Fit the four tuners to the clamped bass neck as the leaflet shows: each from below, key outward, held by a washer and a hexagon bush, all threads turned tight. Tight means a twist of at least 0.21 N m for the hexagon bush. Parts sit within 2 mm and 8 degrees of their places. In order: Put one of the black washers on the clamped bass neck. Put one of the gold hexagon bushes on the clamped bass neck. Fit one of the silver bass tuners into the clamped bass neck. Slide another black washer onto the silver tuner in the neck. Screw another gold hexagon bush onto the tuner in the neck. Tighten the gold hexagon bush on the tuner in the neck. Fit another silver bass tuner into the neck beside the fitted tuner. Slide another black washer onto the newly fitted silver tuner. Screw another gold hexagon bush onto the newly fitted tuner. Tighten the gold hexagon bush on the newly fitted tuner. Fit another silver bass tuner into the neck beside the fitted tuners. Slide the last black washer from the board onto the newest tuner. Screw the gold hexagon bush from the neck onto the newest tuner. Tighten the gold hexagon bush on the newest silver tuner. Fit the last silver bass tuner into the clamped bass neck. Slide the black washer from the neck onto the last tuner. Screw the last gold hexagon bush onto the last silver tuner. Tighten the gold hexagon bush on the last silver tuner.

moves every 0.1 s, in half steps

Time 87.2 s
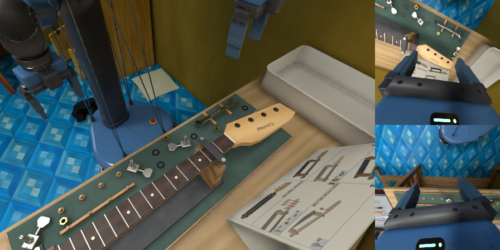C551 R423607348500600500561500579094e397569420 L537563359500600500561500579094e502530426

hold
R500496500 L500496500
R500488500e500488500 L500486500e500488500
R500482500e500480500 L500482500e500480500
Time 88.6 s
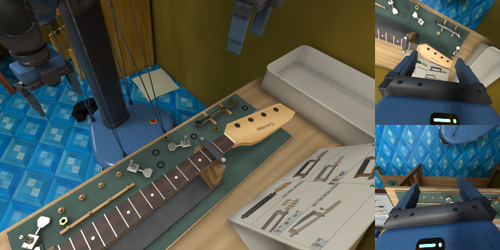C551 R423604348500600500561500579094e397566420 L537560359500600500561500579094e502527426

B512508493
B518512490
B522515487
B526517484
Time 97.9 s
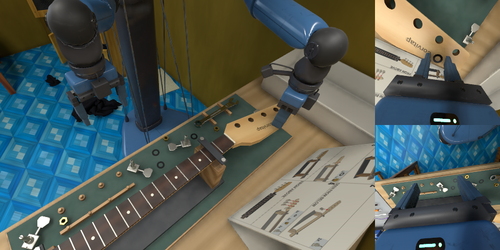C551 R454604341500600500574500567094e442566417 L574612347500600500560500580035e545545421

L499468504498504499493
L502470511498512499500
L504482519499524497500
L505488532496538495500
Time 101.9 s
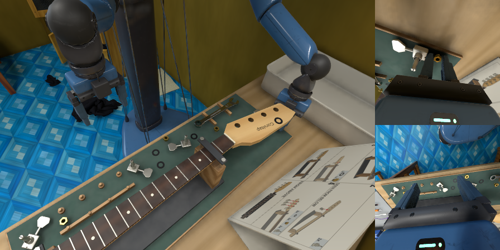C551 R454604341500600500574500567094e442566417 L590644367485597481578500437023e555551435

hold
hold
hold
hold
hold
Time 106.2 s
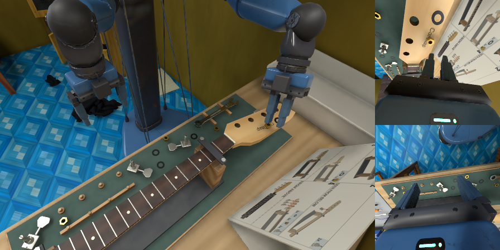C551 R454604341500600500574500567094e442566417 L562600333494585448571467438020e539557437

L481484482445510475500
L475480490443510474500
R502500501500500500460 L468478500444510472500
R518504505500500500460 L462480513446508469500
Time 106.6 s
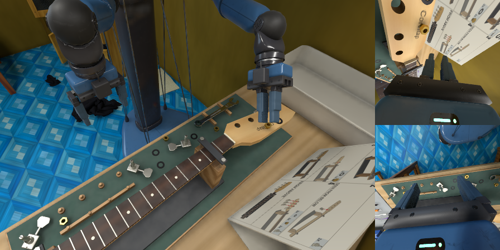C551 R454604341500600500574500567094e442566417 L557596332503561421558435451020e531564454

R540508512500500500460 L459484525449506468500
R562512522 L457492539455504470500
R582516529 L458500549460502470500
R595518530501500498460 L458512559466500472500
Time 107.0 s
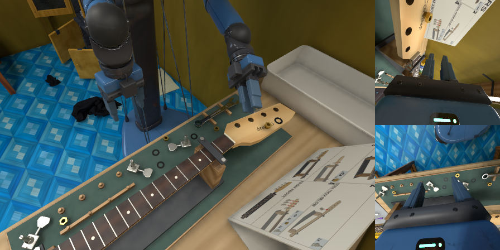C551 R470607346499600500574501567059e438566417 L547595341511526404536409479020e525567473

R600518531501500498473 L458524566470498473500
R599520533 L459534569476496474500
R601520532 L460542574481496475500
R601518532499500497500 L464550579487498477500
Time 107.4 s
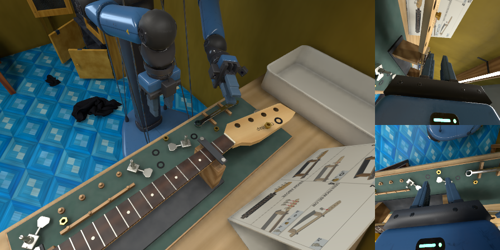C551 R489611352499600500574501567039e437566411 L539601355517509402521402494020e523566487

R601518532 L469554583491498477500
R601518532 L473550576493498478500
R601518532499502497500 L480544566495498482500
R602520530496504495500 L487536552499500487500
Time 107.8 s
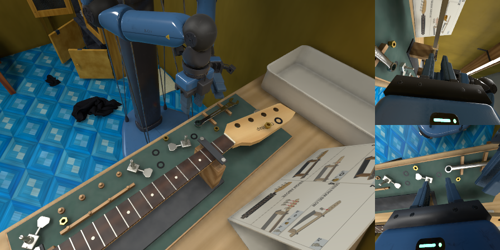C551 R513616360500600499575501566039e445567403 L533613373519501402504400500020e524565494

R604520529496504492500 L491526535499500490500
R604518529494506491500 L495512518
R604518529492508490500 L498504506
R604518529491508492500
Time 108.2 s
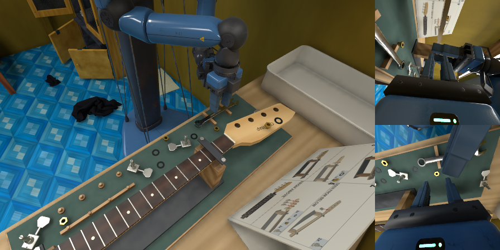C551 R536621366505600493578501562039e457566399 L533616377519500402500400500020e525565496

R604518529490510491500
R604518529491510489500
R602518528490508491500
R602516528490508491500
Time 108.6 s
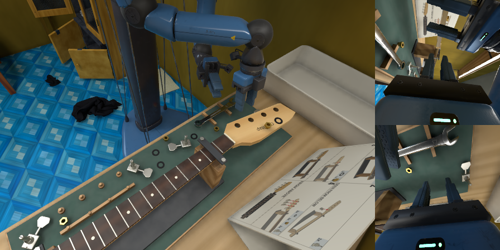C551 R558625372510598484582501557039e472562398 L533616377519500402500400500020e525565496

R602516528488510489500
R596514526490510491500
R584512523491508492500
R562508515492504494500
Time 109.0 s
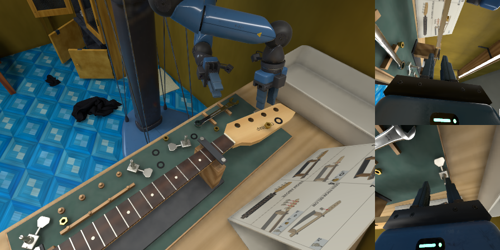C551 R577629378514596476586500551039e490554399 L533616377519500402501400500020e525565496

R539504510495502497500
R517502504
R504500501 L498500499501500498500
hold
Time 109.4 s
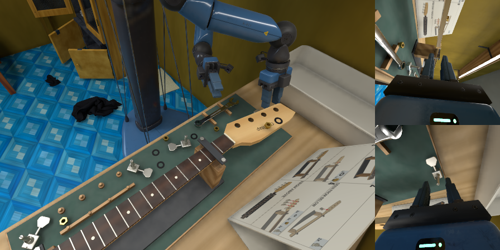C551 R581629379515596475586500551039e496550400 L533616376519500402500400500020e525565496

hold
hold
hold
hold
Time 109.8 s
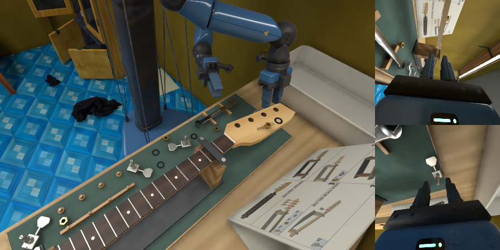C551 R581629379515596475586500551039e496550400 L533616376519500402500400500020e525565496

hold
hold
R502512494500500500490
R504524491
R507530490
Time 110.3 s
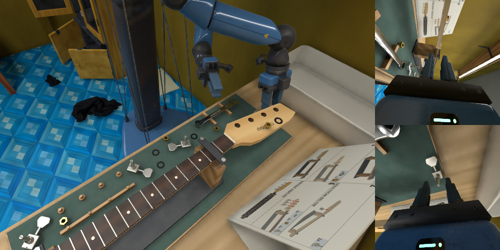C551 R581632378515596475586500551039e498549399 L532616376519500402500400500020e525565496

R507534490
R506528492
R503518495
hold
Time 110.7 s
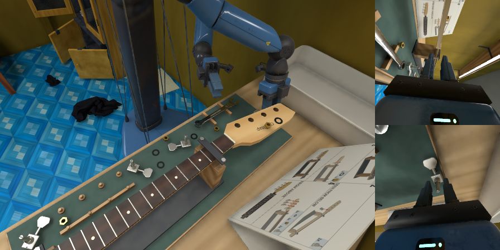C551 R583638376514596475586501551029e504544398 L533616376519500402500400500020e525565496

hold
hold
R500500500500500500470
hold
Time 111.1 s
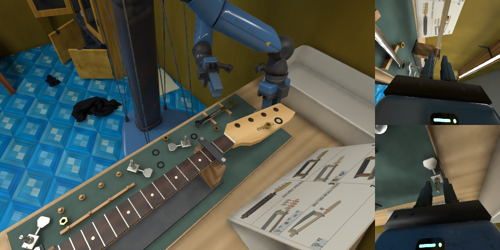C551 R583638376515596475586500551029e504544398 L533616376519500402500400500020e525565496

R500500500
hold
hold
hold
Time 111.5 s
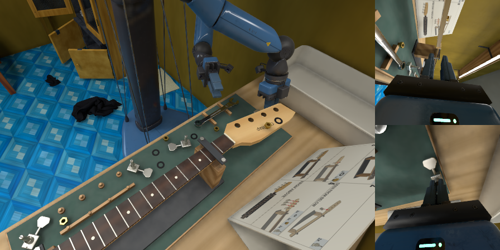C551 R583638376515596475586500551007e504544398 L533616376519500402500400500020e525565496

hold
hold
R497480505
R492462509
R482458505498502499500 L499498502
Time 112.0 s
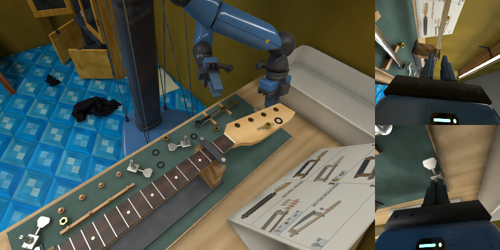C551 R582634377515596475586500551007e499548399 L533616376519500402500400500020e525565496

R473460497498504499500
R455462484500506500500
R437464472500508500500
R421462464500510500500
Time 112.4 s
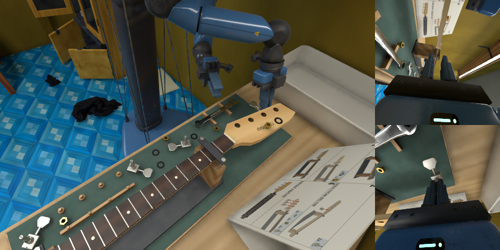C551 R572626374514595474588500547007e486557399 L533615377519500402500400500020e525565496

R411456457500512500500
R408454455499514502500
R406456456499514502500
R414458459499512502500
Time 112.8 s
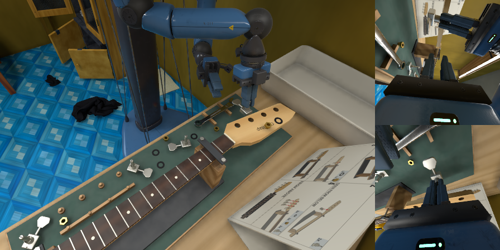C551 R555617366512595473592499540007e468564398 L532615377519500402500400500020e525565496

R424462463499510502500
R444472472499508502500
R463482483500506500500
R482492490
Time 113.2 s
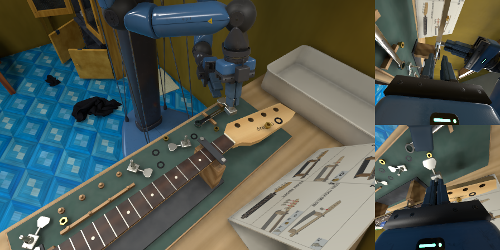C551 R540610359510596472594499533007e458566399 L533615377519500402500400500020e525565496

hold
hold
R500498500
L499500497
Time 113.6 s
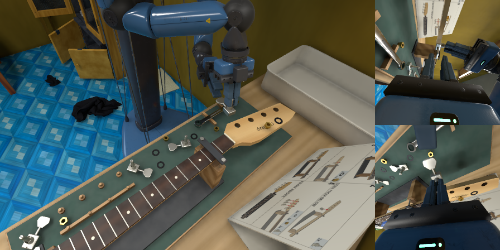C551 R539609359510596472594500533007e458566399 L533615377519500402500400500020e525565496

L501500484
L506500470
L510500461
L508500460
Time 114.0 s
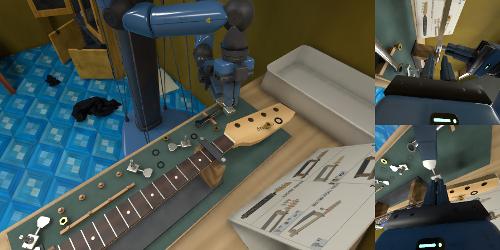C551 R539609359510595472594499533007e458566399 L534615371519500402500400500020e524566491

L507500468
L505500479
L502500489
hold
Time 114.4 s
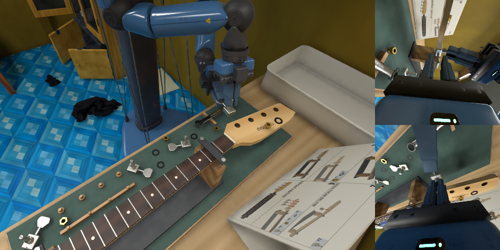C551 R539609358510596472594500533007e458566399 L535616365519500402500400500020e524566486

hold
L500500500500500500480
hold
hold
hold
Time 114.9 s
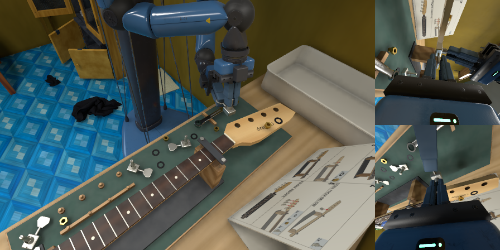C551 R539609358510596472594500533007e458566399 L535616365519500402500400500007e524566486

hold
hold
R500498500500500500500
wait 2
R500498500500500500523
hold
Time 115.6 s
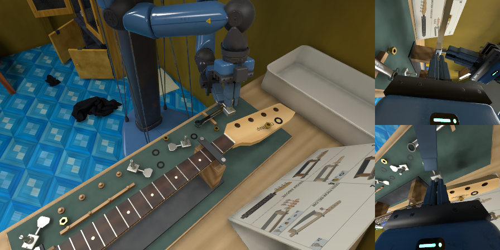C551 R539610358510596472594500533007e458566399 L535616365519500402500400500004e524566486

hold
hold
hold
hold
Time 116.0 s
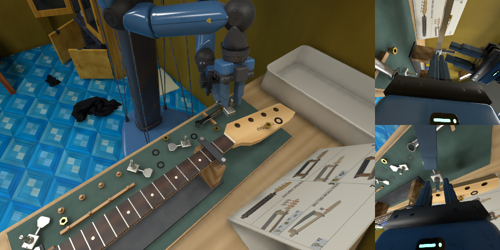C551 R539609358510596472594500533030e458566399 L535616366519500402500400500004e524566486

R500490500
R500472500
R500462500500500500510
R499462497
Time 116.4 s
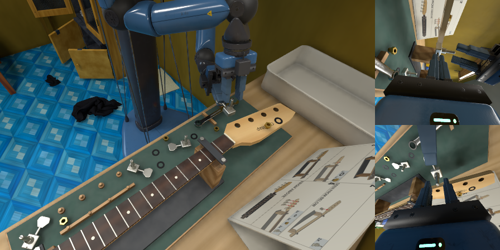C551 R539603358510596472594500533030e459565399 L535616366519500402500400500004e524566486

R502470489503500502500
R506484480509500504500
R511496466516500506500
R515502450522500507500
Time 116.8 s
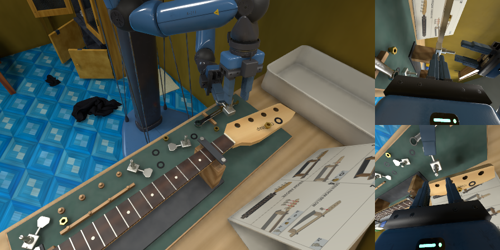C551 R540600354507597479594500533040e464564395 L535616366519500402500400500004e524566486

R519502440523500508500
R517500439525500510500
R514498451522500507500
R510498468514500504500
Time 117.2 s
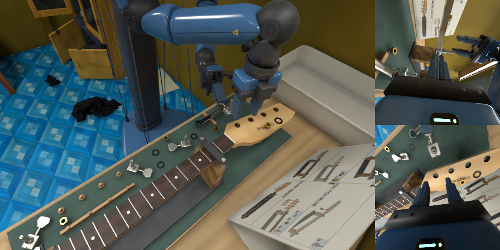C551 R544601342501600497594500533040e476559384 L535616365519500402500400500004e524566486

R505498482508500503500
hold
L499498502
hold
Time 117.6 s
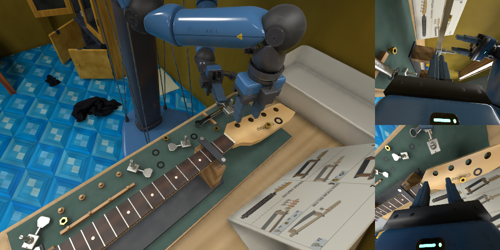C551 R544601339500600500594500533040e478557381 L535616366519500402500400500004e524566486

hold
hold
R500500500
hold
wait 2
